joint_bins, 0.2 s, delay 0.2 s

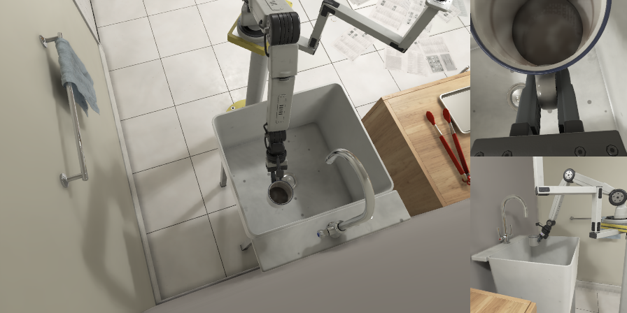R joints -35 56 102 0 -16 0, 560 314 858, 51 35 -79, 57 -82 0, 13. Camera 918 296 1943, -32 -13 -94, -45 89 3

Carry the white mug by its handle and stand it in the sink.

125 158 107 128 119 128 0
